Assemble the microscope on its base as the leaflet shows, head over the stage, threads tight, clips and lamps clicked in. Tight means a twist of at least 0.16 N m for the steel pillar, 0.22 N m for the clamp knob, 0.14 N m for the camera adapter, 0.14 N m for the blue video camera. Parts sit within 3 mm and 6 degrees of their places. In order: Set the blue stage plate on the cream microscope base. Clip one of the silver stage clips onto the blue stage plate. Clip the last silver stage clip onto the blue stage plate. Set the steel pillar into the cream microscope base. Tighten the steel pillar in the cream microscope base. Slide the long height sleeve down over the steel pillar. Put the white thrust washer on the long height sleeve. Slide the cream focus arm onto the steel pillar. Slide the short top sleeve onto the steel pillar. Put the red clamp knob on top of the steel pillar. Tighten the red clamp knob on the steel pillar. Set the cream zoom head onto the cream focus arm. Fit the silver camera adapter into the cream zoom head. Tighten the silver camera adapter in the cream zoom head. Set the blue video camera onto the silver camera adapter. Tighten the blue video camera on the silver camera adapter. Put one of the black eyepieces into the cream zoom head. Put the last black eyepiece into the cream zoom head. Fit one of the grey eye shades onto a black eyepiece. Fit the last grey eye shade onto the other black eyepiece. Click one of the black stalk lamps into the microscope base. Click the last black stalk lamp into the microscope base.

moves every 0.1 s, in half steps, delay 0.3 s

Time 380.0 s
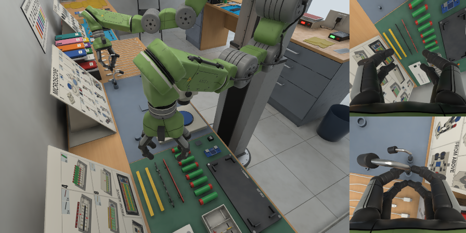C545 R410625475525589463418499443010t519487647i518514646m482505645r482494645e472574494 L494604319501600500600499493059t518538647i518463647m482462647r482538647e546569370

R559468414
R558492409
R556508408500500496500
R555522409e533532466
R557532413e534536469
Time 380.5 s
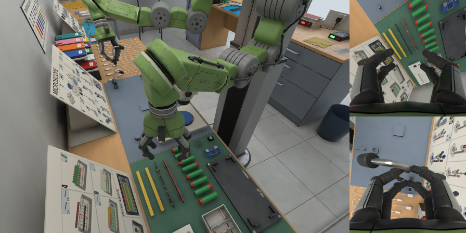C545 R423609457525590463418500443010t519487647i518514646m482505645r482494645e484566486 L494604319501600500600499493059t518538647i518463647m482462647r482538647e546569370

R561536418
R565538420
R570538426
R574538431499498497500
R578536436
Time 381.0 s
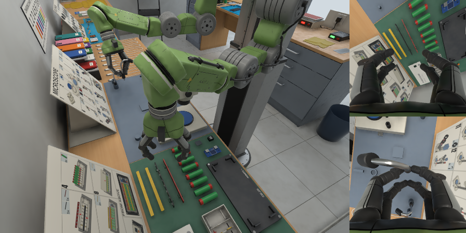C545 R438615433527589464418502443010t519487647i518514646m482505645r482494645e494575478 L494604319501600500600499493059t518538647i518463647m482462647r482538647e546569370

R581534440
R586534443
R587532448
R581534461
R569534473
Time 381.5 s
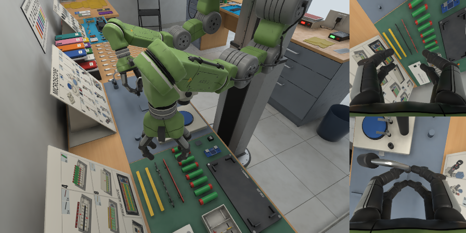C545 R458625415528589465419502442010t519487647i518514646m482505645r482494645e505589474 L494604319501600500600499493059t518538647i518463647m482462647r482538647e546569370

R545530488
R524526499
R511516505
R505506503
hold
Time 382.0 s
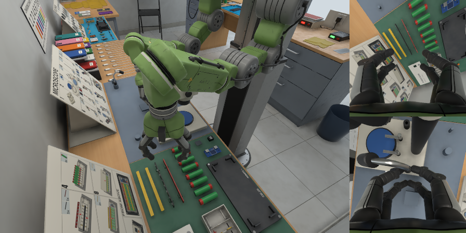C545 R477634405528589465419502442010t519487647i518514646m482505645r482494645e516597475 L494604319501600500600499493059t518538647i518463647m482462647r482538647e545569370

hold
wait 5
R501500503
R500500504
hold
hold
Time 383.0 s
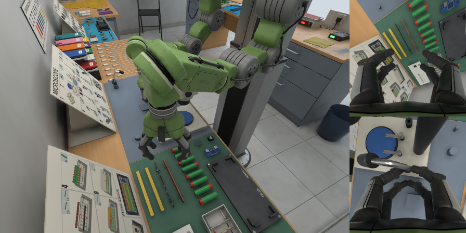C545 R478636405528589464419502442010t519487647i518514646m482505645r482494645e518599476 L494604319501600500600499493059t518538647i518463647m482462647r482538647e545569370

hold
R516498505
R527500510500498500500
R525502509
R516504505
R507508504
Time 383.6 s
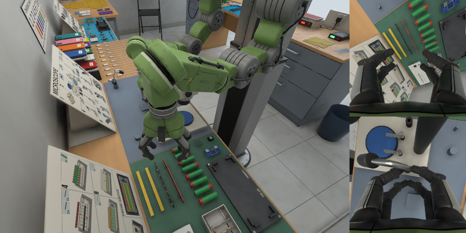C545 R479637406528589464419502442010t519487647i518514646m482505645r482494645e518599477 L494604319501600500600499493059t518538647i518463647m482462647r482538647e545569370

R502510501
R499510502
R501512503
hold
hold
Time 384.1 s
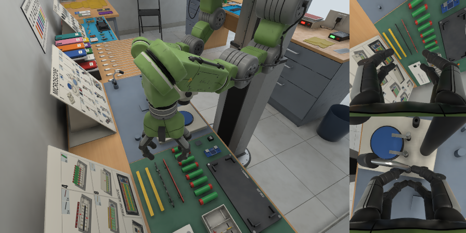C545 R482638407528589465419502441010t519487647i518514646m482505645r482494645e521600478 L494604319501600500600499493059t518538647i518463647m482462647r482538647e545569370

hold
hold
R502510501t500520490i500472485m500475485r500525485
R502516501t500528484i500462476m500465475r500535475
R501520503i500462476
